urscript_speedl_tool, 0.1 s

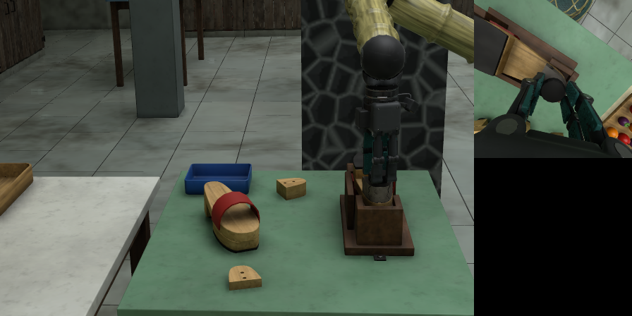R 272 536 1515, 0 100 1, 16 1 -99, 41. Camera 704, -1 31 95, 100 3 0

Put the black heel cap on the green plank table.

speedl(in_tool([0.000, 0.000, 0.000, 0.06, -0.05, -1.98]), a=5)
rq_move(182)
